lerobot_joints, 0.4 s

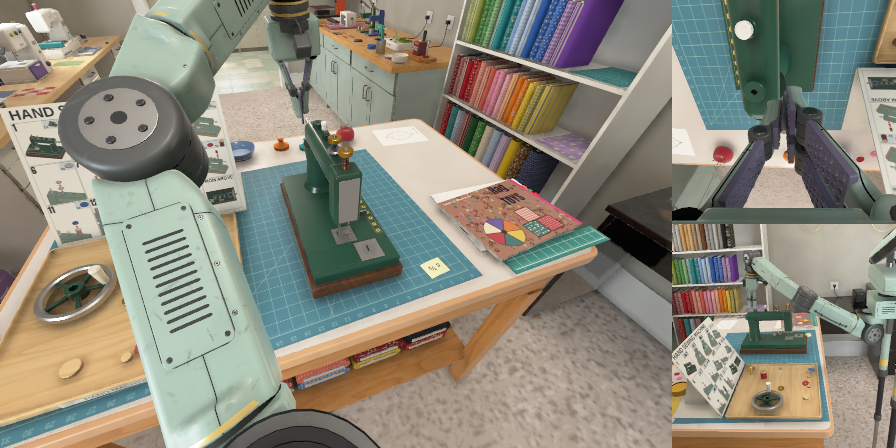R joints -21 120 79 56 71 109 137, 810 -127 271, 11 -5 -99, -1 100 -5, 3. Torso joints 616. Base. Head -17 43. Camera 235 -24 481, 70 -22 -68, -30 -96 0
{"j1.pos": -20.9, "j2.pos": 120.2, "j3.pos": 78.7, "j4.pos": 55.7, "j5.pos": 71.4, "j6.pos": 108.6, "j7.pos": 137.3, "grip.pos": 3, "t1.pos": 615.8, "forward.pos": 0.0, "left.pos": 0.0, "turn_left.pos": 0.0, "pan.pos": -17.2, "tilt.pos": 43.1}

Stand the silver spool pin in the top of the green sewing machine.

{"j1.pos": -10.6, "j2.pos": 120.9, "j3.pos": 82.8, "j4.pos": 44.3, "j5.pos": 73.1, "j6.pos": 113.5, "j7.pos": 140.4, "grip.pos": 0, "t1.pos": 615.8, "forward.pos": 0.0, "left.pos": 0.1, "turn_left.pos": 0.0, "pan.pos": -17.2, "tilt.pos": 43.1}
